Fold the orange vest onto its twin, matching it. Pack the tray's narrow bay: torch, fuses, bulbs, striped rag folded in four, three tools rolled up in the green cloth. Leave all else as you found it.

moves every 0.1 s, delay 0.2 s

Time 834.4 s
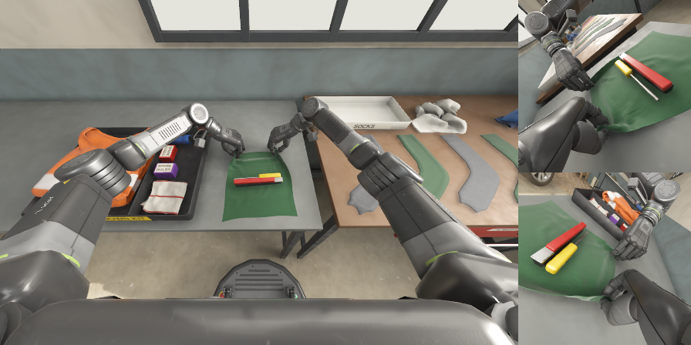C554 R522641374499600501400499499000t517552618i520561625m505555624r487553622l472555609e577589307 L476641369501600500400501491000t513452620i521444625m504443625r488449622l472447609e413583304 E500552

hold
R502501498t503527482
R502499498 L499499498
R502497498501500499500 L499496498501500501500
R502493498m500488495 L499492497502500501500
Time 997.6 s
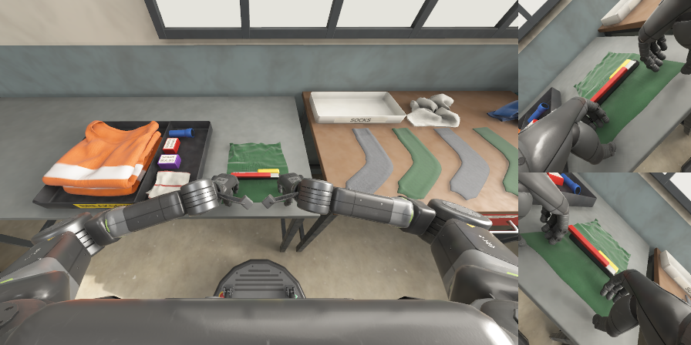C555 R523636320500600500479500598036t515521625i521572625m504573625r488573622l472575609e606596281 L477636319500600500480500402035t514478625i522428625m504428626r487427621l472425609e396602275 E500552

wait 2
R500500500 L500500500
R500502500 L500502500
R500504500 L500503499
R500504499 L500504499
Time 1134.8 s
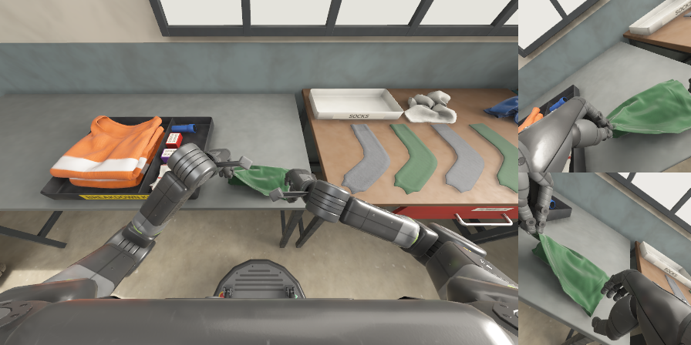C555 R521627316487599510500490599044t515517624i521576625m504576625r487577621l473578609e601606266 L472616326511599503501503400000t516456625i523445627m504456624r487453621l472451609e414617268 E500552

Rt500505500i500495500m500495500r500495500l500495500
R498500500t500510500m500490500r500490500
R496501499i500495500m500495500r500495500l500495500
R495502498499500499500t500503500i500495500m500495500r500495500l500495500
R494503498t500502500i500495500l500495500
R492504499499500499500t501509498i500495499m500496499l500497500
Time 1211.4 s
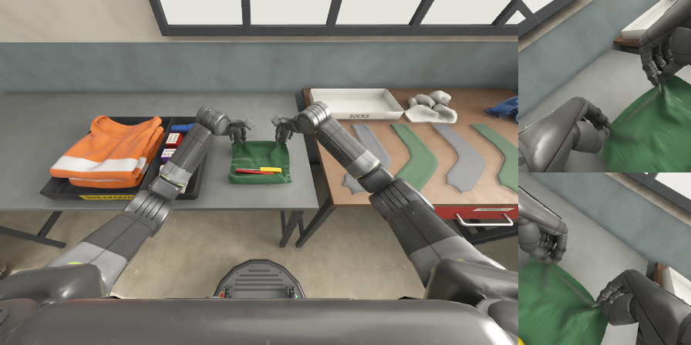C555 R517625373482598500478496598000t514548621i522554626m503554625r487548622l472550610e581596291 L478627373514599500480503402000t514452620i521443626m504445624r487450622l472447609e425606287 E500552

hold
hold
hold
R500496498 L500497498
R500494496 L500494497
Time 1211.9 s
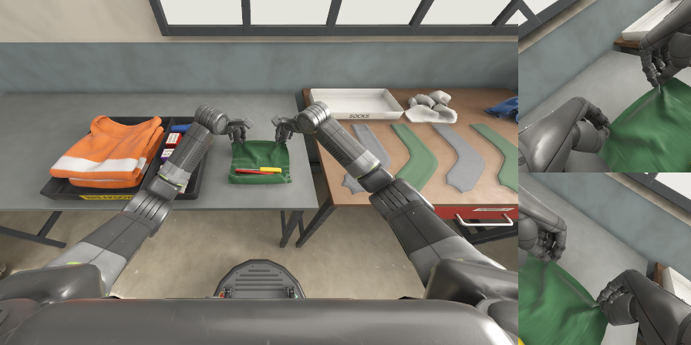C555 R517625373482598500478496598000t514548621i522554626m503554625r487548622l472550610e581596291 L478626372514599500480503402000t514452620i521443626m504445624r487450622l472447609e425606287 E500552

R500490494 L500490495
R500488492500501499500 L500487493
R500485490 L500484491
R500484488 L500482489
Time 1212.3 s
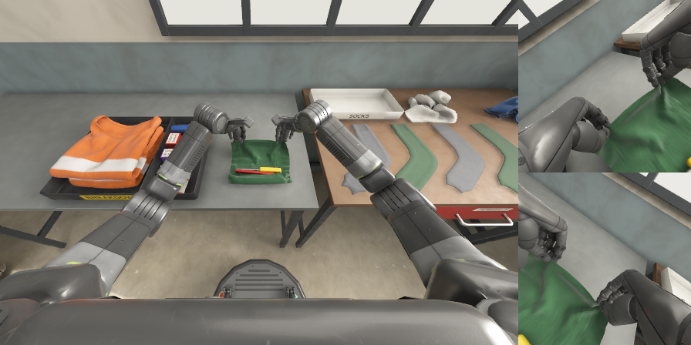C555 R517623372482598500478496598000t514548621i522554626m503554625r487548622l472550610e582596291 L478624371514599500480503402000t514452620i521443626m504445624r487450622l472447609e424606287 E500552

R500483486500500499500 L500481487
R500484484 L500482485
R500485483 L500485484
R500487482 L500487483500501500500
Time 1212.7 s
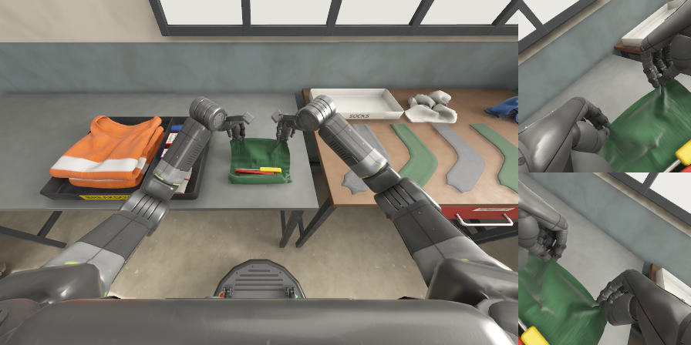C555 R517616367484599500479496598000t514548621i522554626m503554625r487548622l472550610e584595291 L478617366514599500480503402000t514452620i521443626m504445624r487450622l472447609e423605287 E500552

R500488481 L500489482
R500490480 L500490480
R500491480 L500491479
R499492479 L500492479
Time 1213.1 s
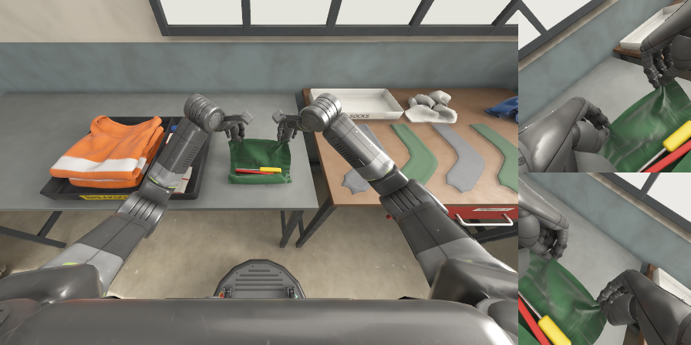C555 R517612360484599500479497598000t514548621i522554626m503554625r487548622l472550610e586595289 L478613361514599500480503402000t514452620i521443626m504445624r487450622l472447609e422606286 E500552

R500493479 L500493479
R500495479 L500495479
R499496479 L500497479
R499498478 L499498478500500500500
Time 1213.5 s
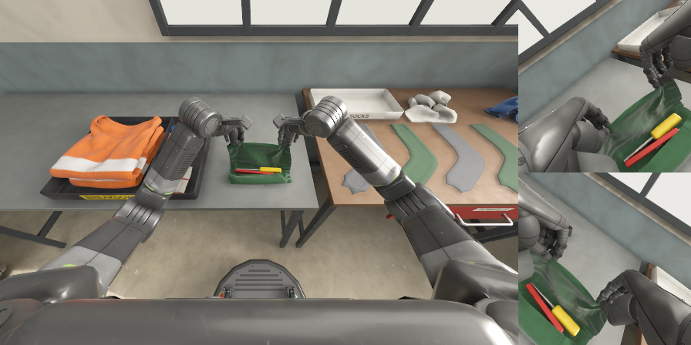C555 R517609352484599500479496598000t514548621i522554626m503554625r487548622l472550610e590596287 L478610351514599500480503402000t514452620i521443626m504445624r487450622l472447609e420608283 E500552

R500500478 L499500478
R500502478 L500502478
R499504479 L500504479
R499506479 L500506480
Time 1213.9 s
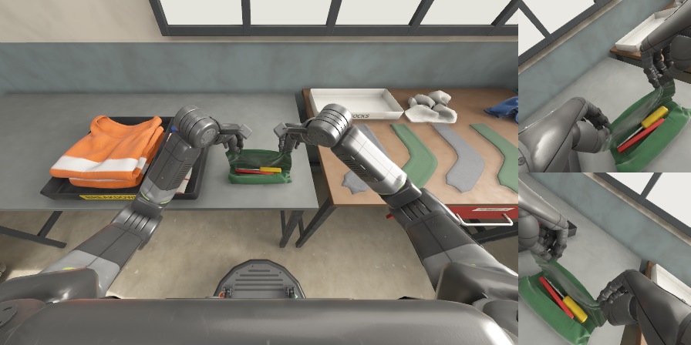C555 R517609344484599500479496598000t514548621i522554626m503554625r487548622l472550610e591597285 L478610344514599501480503402000t514452620i521443626m504445624r487450622l472447609e418610281 E500552

R500507480 L500507480
R500508480e507503491 L500508480
R500509481 L500509481
R500511481 L500511482
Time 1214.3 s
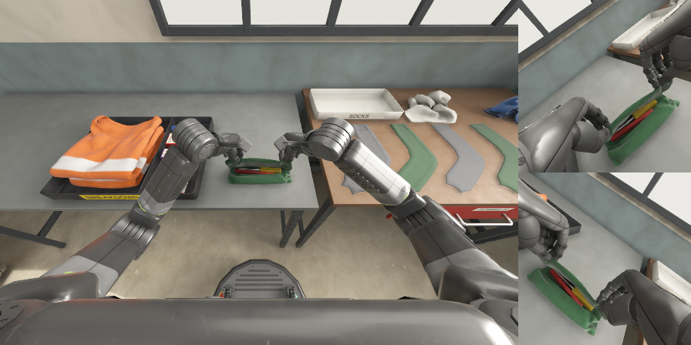C555 R517612336484599500479497598000t514548621i522554626m503554625r487548622l472550610e595600280 L478613335514599501480503402000t514452620i521443626m504445624r487450622l472447609e416614275 E500552

R499513483 L500513483
R499514485 L499514485
R500513488 L499514488
R500512491 L500512491
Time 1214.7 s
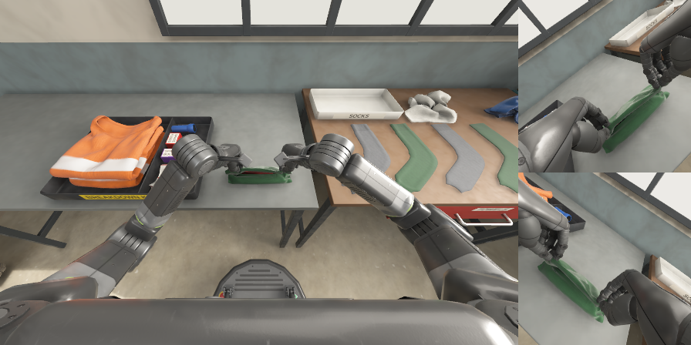C555 R517617329484599500479497598000t514548621i522554626m503554625r487548622l472550610e597602275 L478618329514599501480503402000t514452620i521443626m504445624r487450622l472447609e414617268 E500552

R500509494 L500509493
R500507495 L500506496
L500503497
L500501499
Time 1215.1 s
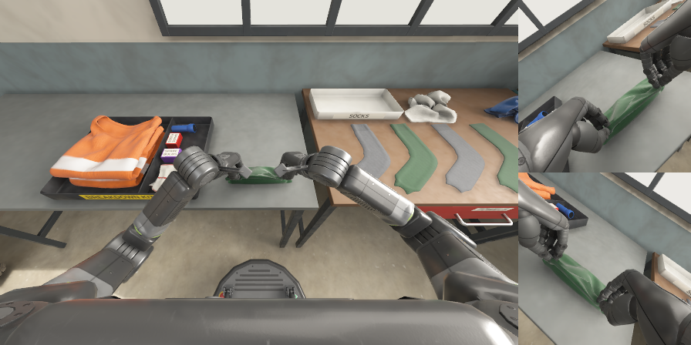C555 R517621327484599500479497598000t514548621i522554626m503554625r487548622l472550610e598604273 L478622326514599500480503402000t514452620i521443626m504445624r487450622l472447609e413619265 E500552

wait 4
L499499500
hold
hold
L500499500
hold
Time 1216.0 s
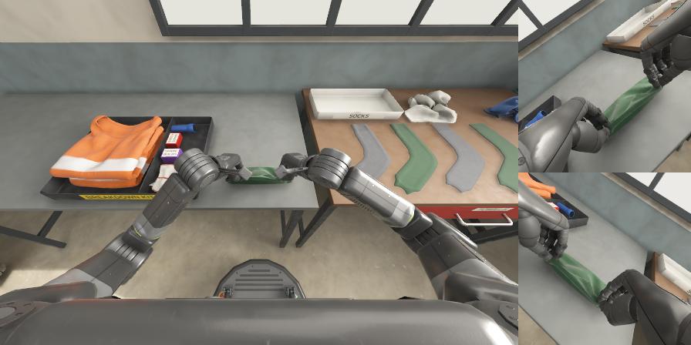C555 R517622326484599500479497598000t514548621i522554626m503554625r487548622l472550610e598604272 L478623326514599500479503402000t514452620i521443626m504445624r487450622l472447609e412619264 E500552

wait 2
R499500498 L500500498
L500500497
R500501497500500499500 L500500496
R500501496 L500500496
R500501495 L500501495
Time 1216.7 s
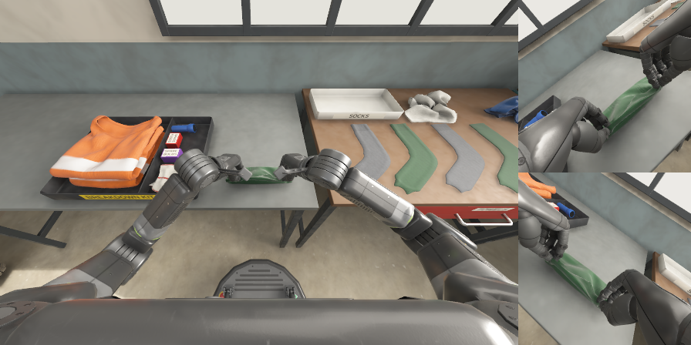C555 R517622326484599500479497598000t514548621i522554626m503554625r487548622l472550610e598604272 L479623326514599500479503402000t514452620i521443626m504445624r487450622l472447609e412619264 E500552

R500501496 L499501496
R500501497 L499501496
R500500497 L500500497e496499498
Le497499499
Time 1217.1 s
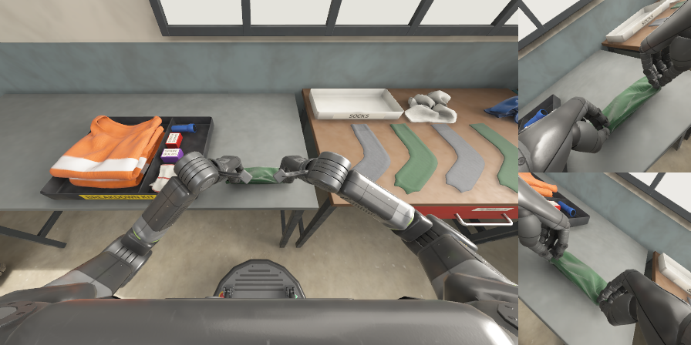C555 R517623324484599500479497598000t514548621i522554626m503554625r487548622l472550610e598605271 L479624324514599500479503402000t514452620i521443626m504445624r487450622l472447609e412619263 E500552

L500499499
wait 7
R500501500 L500500499
R500502499501500499500 L500502498501500500500
R500504498 L500503497501499501500
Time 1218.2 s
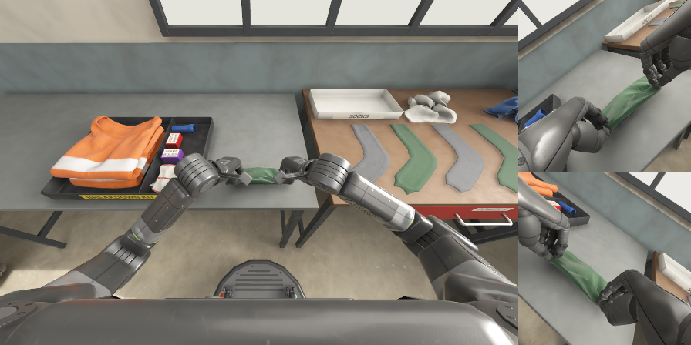C555 R517623324484599500479497598000t514548621i522554626m503554625r487548622l472550610e598605271 L479624324514599500479503402000t514452620i521443626m504445624r487450622l472447609e411619262 E500552

R499505497501500498500 L500504497
R499508497 L500506497500500502500
R499509497500501498500 L500508497
R500510497 L500509498
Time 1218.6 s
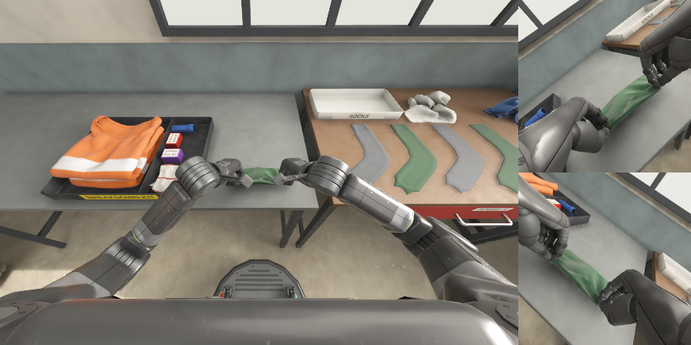C555 R517625323486599501479496598000t514548621i522554626m503554625r487548622l472550610e598605270 L479625323513599501480504402000t514452620i521443626m504445624r487450622l472447609e411620261 E500552

R500509498 L500510498501500501500
R500510499 L499510499
R500510499 L499510499
R500510500 L500509500
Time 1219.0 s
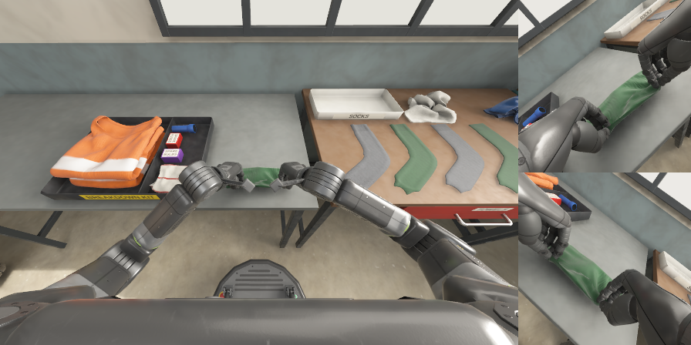C555 R517629322487599501479496598000t514548621i522554626m503554625r487548622l472550610e598607268 L479629322511599501480504402000t514451620i521443626m504445624r487450622l472447609e411621259 E500552

R500509500 L500510500
R500508501 L500508501
R500507502 L499507502
R500505502 L500505502
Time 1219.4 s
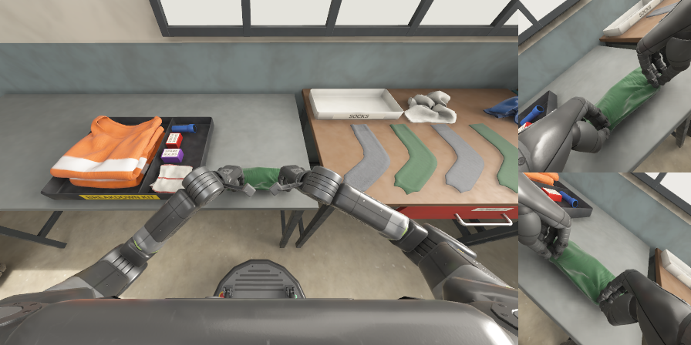C555 R517633323488599501479497598000t514548621i522554626m503554625r487548622l472550610e598608267 L479633322511599502480504402000t514451620i521443626m504445624r487450622l472447609e410621257 E500552

R500503501 L500503502
hold
L499500500
hold
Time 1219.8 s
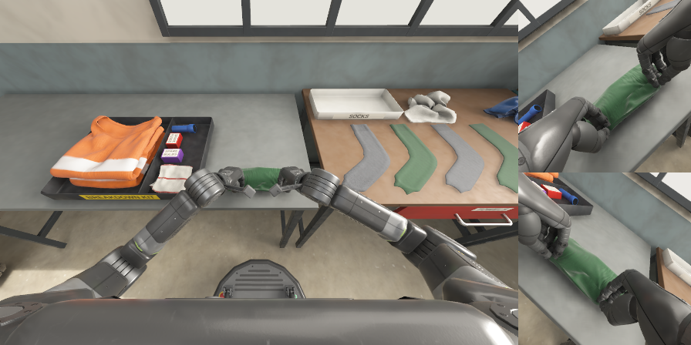C555 R517636323488599501479497598000t514548621i522554626m503554625r487548622l472550610e598609266 L479636323511599502480504402000t514451620i521443626m504445624r487450622l472447609e410622256 E500552

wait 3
Rt506529481i497477488m502489494r500501500l500501500 Lt506471482i499524489m501510496r500499500
Rt504513493i498489494m502496497r500507500l498507500 Lt504488493i499513494m501503498r500494500l500495501
Rt502491502i499503499m501505500r500511500l500510500 Lt502509502i500500498m500496500r500491500l500492500
Rt501483504i499508500m501508501r500514501l500512500 Lt501517504i500495500m500493501r500491500l500492500
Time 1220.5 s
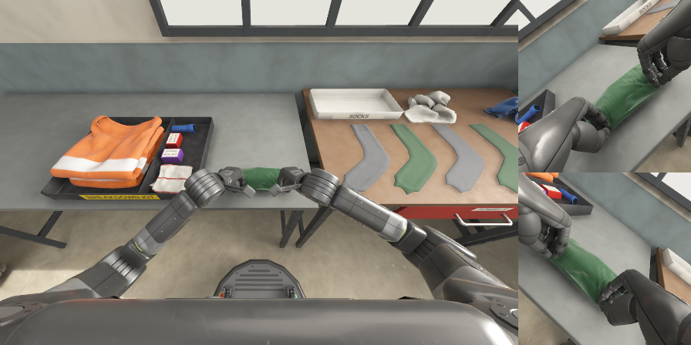C555 R517636323488599501479496598000t514548621i522554626m503554625r487549622l472550610e598609266 L479636323511599502480504402000t514452621i520443626m504445624r487449622l472447609e410622256 E500552

Rt501480505i499508500m501507501r500509500l501507500 Lt501520505i500495500m500493501r500493500l500493500
Rl501505500 Lt500512503m500496501
Rt500496501i500502500m500501500 Lt500503500i500499500
Rt500501500 Lr500499500
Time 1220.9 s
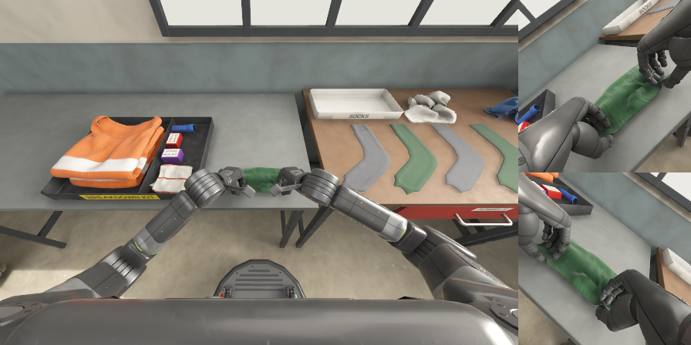C555 R517636323488599501480496598018t515530625i521563625m504563625r487563622l472563610e598609266 L478636323511599502480504402017t515470625i521437625m504438625r487438621l472436609e410622256 E500552

Ri500499500
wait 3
R500500499500499500500 L500499499499500500500
R500500498 L500500498
R500500497499499500500 L500500497498500500500
R499500495498500500500 L500500495498500500500
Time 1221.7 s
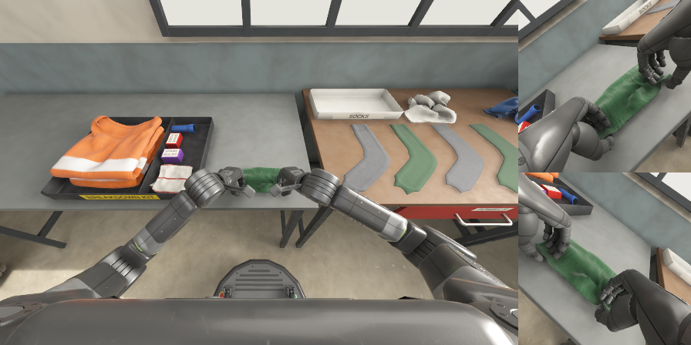C555 R517636323488599501479496598016t515531625i521562625m504563625r487563622l472564610e598609266 L478636323511599502480504402017t515469624i521438625m504437625r487437621l472436609e410622256 E500552

R499500493498500500500 L500499494498500500500
R499500492498500500500 L500499492498500500500
R500500492498500499500 L500499491498500500500
R501499492 L500499491498500500500
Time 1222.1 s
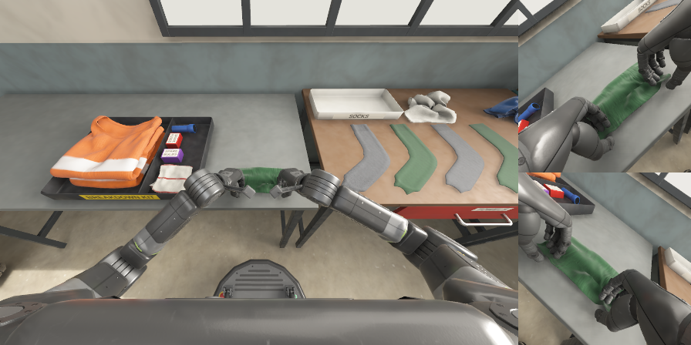C555 R517636321487599499479498598016t515531625i521562625m504563625r487563622l472564610e598609265 L479636321511599499480501402017t515469624i521438625m504437625r487437621l472436609e410622256 E500552

R500499491 L500500492
R500499491499500500500 L500500492499500501500
R500500492 L500499493
R500500494 L500499494
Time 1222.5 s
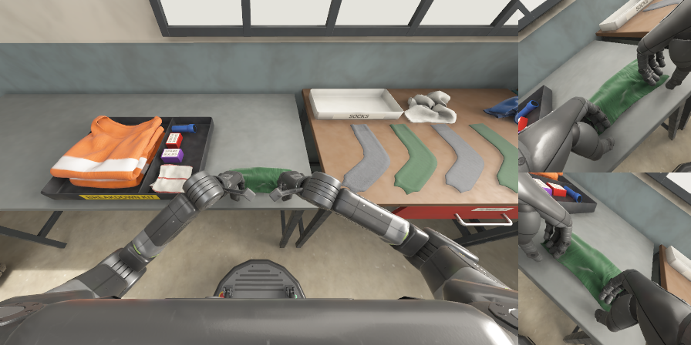C555 R518636318488599497479500598016t515531625i521562625m504563625r487563622l472564610e599609264 L479636318511599497480499402017t515469624i521438625m504437625r487437621l472436609e410622255 E500552

R500500496 L500499495
R499499497e502498502 L500500496
R499499498
hold
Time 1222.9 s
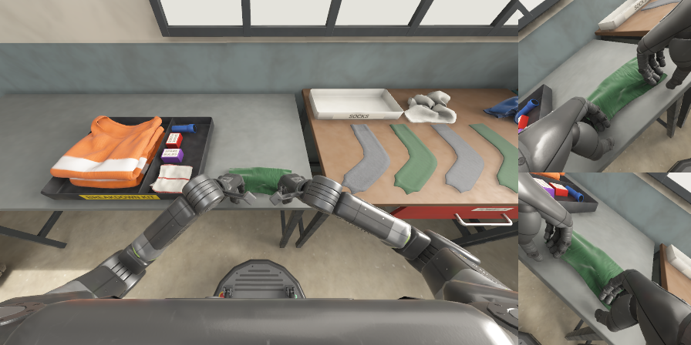C555 R518636315488599497479501598016t515531625i521562625m504563625r487563622l472564610e599609264 L479636315510599496480498402017t515469624i521438625m504437625r487437621l472436609e410622253 E500552

hold
R500500500
R500499500t500498500i500502500m500502500r500502500l500503500 L500499500t500503500i500496500m500497500r500496500l500496500
R500497499t500492500i500508500m500508500r500508500l500509500 L499497500t500509500i500491500m500491500r500491500l500490500
R501494498t500487500i500513500m500513500r500512500l501511500 L499494499500499499500t500514500i500486500m500486500r500486500l500487500
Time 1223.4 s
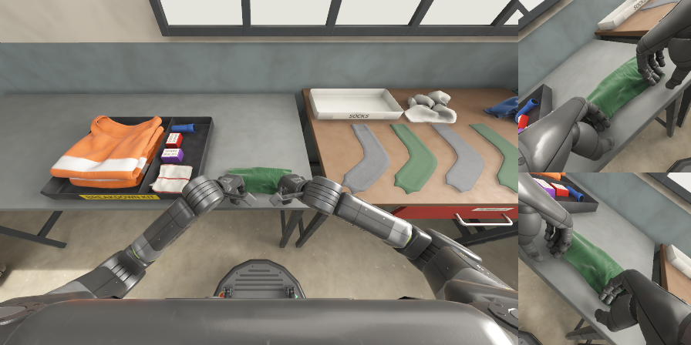C555 R517636315488599496479501598017t515531625i521562625m504563625r487563622l472564610e600608264 L479636315510599496480498402017t515469624i521437625m504437625r487437621l472436609e410622253 E500552

R501490498500502500500t500488500i500512500m500512500r500512500l500512499 L498490499501498499500l500489500
R502487499500503500500m500507500 L498487499501497498500
R502484502500505500500 L496484502501495498500
R503483507500507501500l500501500 L494483506500493498500
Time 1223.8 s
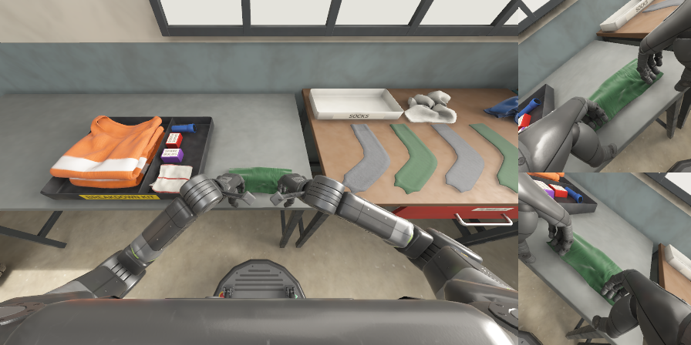C555 R518633314488599497480501598043t515518625i521576625m504576625r487576622l473578609e600608264 L478633314511599497481499402044t515482624i521424625m504423625r487423622l472421610e410622254 E500552

R503485512500509501500 L492485511500492498500
R503488515500509501500 L492487515499491498500
R502491517500509502500 L492490517499491499500e504497513
R503492518500509502500 L492492519500491499500
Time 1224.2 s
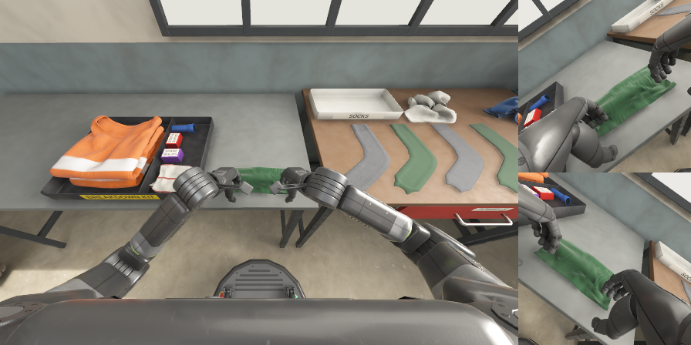C555 R519627318487599498490501599046t515517625i521577625m504578625r487578622l472580609e598608267 L476627317514599499491500400046t515484624i521423625m504422625r487422621l472420609e411622256 E500552

R504495519500509501500 L493495519500491499500
R504497519500509500500 L493497519500491499500
R503498520500508500500 L493498520500491500500
R504499520500508500500 L494499520501492500500
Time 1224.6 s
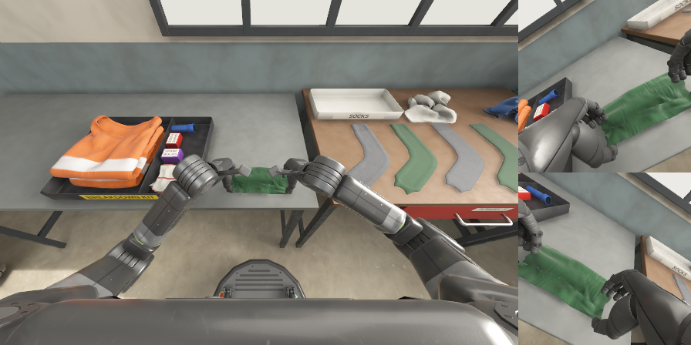C555 R520625325484599499502501600046t515516625i521577625m504578625r487578622l472580609e595608270 L473625325516599500504499400046t515484624i521423625m504422625r487422621l472420609e413621260 E500552

R503499518501507500500 L495499518501493500500
R503499514501506500500 L496499514500494500500
R502499510500504500500 L497499510500495501500
R502499508500503500500 L498499507
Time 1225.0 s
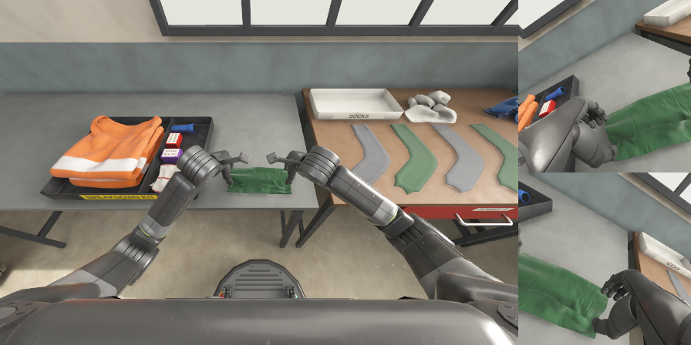C555 R522625333484599502513501599046t515516625i521577625m504578625r487578622l472580609e591608274 L471625333516599502515499401046t515484624i521423625m504422625r487422621l472420609e417620264 E500552

L499499504500499500500
R500499501
hold
hold
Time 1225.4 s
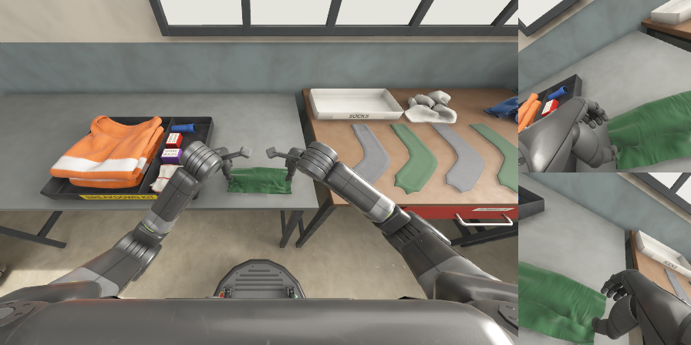C555 R522625335484599502516501599046t515516625i521577625m504578625r487578622l472580609e590608275 L470625335516599502518499402046t515484624i521423625m504422625r487422621l472420609e417620266 E500552

R500500499t500503500i500499500m500499500r500498500l500498500 L500500499501500500500t500495500i500505500m500505500r500505500l500504500
R500501499501501499500t501509499i500496500m500498500 L500501499
R500502499502501499500t500503500i500499500m500499500 L500502500502500500500t500499500i501500500m500501500l500504500
R499503499503500500500t500498500i500499500m500499500 L500503501503500501500t501489498i500505499m500503499
R500504499503500500500 L500505501503500501500t500499500i500501500m500501500
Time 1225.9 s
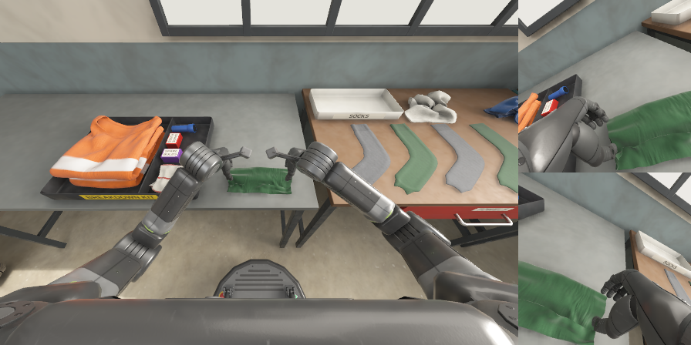C555 R522625335485599502517500599041t515520624i521576625m504577625r487577622l472578609e590608274 L470625335516599503518500402039t515480624i521427625m504426625r487426622l472423609e417620265 E500552

R500504498503500499500 L500506501503500501500t500494500i500504500m500503500
R500504499 L500505501t499504501i500499500m500500501
R500505499502500500500 L500505500502500500500i500499500
R500505499502500500500 L500505500502500500500m500499500
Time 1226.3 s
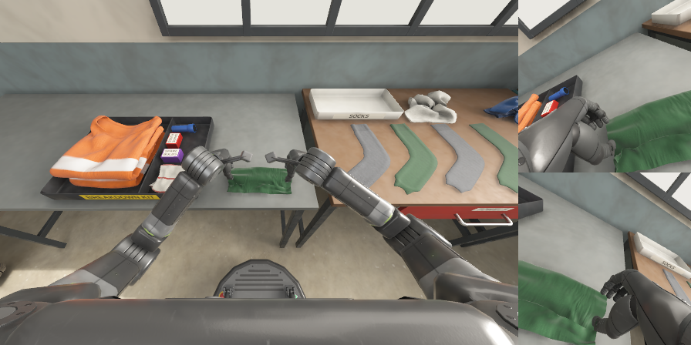C555 R522627335486599507517496598042t515518624i521575625m504576625r487576622l472578609e590609273 L470627336514599507518504402031t515475624i521429625m504428625r487427622l472425609e416621263 E500552

R500505499502500499500 L499506500502500500500
R500504499 L500505500502500500500
R500505500501501500500e503500498 L500506500
R500506500501500500500 L500506500501500500500
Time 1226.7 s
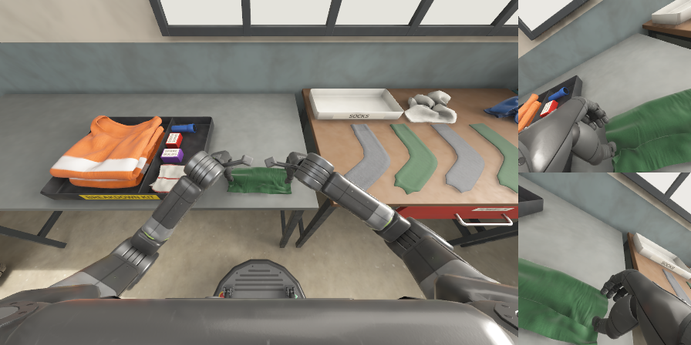C555 R522629335486599509517494598042t515518624i521575625m504576625r487576622l472578609e591610271 L470629336514599509518507402036t515478624i521428625m504428626r487427622l472425610e416622261 E500552

R500506500501500500500 L500506499
R500505499501500500500 L500505499501499501500
R500505499 L500505499
R500505499 L500505500501500500500
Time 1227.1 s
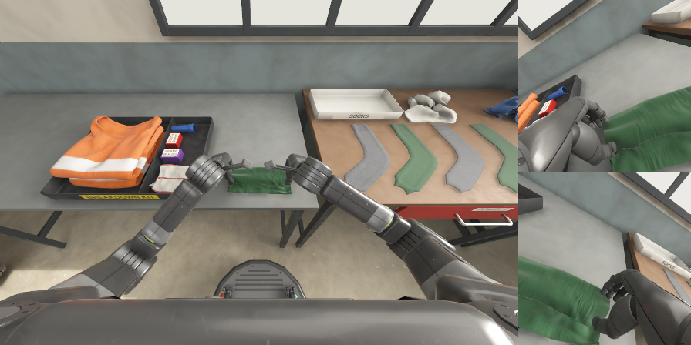C555 R522632335486599510517492598042t515518624i521575625m504576625r487576622l472578609e592610270 L470632336514598511518508402036t515478624i521428625m504428625r487427622l472425610e415622259 E500552

R500506500 L500506500
R500505500501500500500 L500505500
R500504500 L500504500
R500502499
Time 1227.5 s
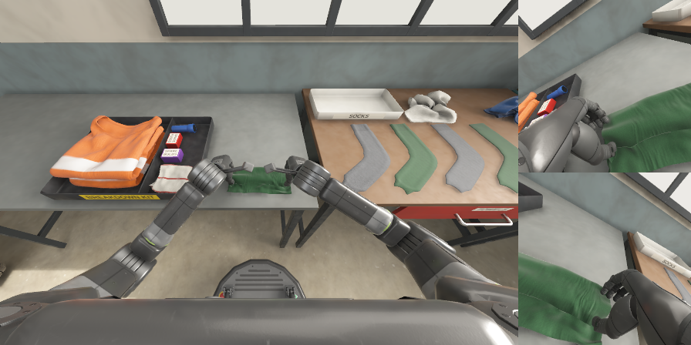C555 R522634335486598511517492598042t515518624i521575625m504576625r487576622l472578609e592611269 L470634336514598512518509402036t515478624i521428625m504428625r487427622l472425610e415623258 E500552

hold
hold
hold
Rt500506500i500494500m500494500r500494500l500494500 L500500499t500495500i500504500m500506500r500505500l501505500
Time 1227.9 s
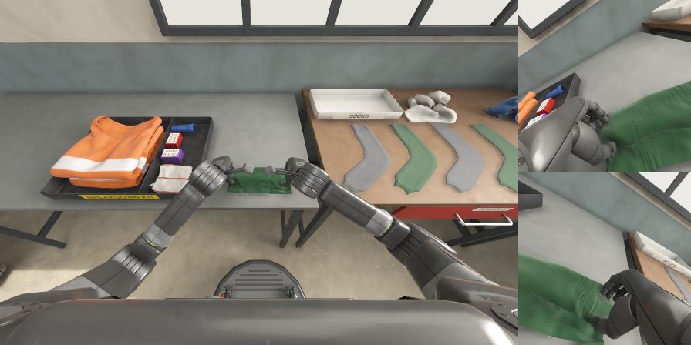C555 R522635335486598511517491598042t515518624i521575625m504576625r487576622l472578609e592611268 L470636337514598512518509402036t515478624i521428625m504428625r487427622l472425610e415623258 E500552

Rt500511500i500489500m500489500r500489500l500488500 Lt500489500i500510500m500511500r500511500l501511500
R499500499499499499500t500512500i500488500m500488500r500488500l500487500 L500500498499501500500t501491498i500503499m500502499r500505500l500505500
Rt500508498i500495499m500497499r500494500l500494500 Lt503474491i499513496m500507497r500505500l500505500
R499500499499498500500t502525491i499486495m500493497r500494500l500495500 L500500498499502501500t505461481i499521492m501511495r500504500l500504500
R500500499499498500500t505538481i499479491m500489495r500495500l500496500 L501500498t505464481i499521493m501513496
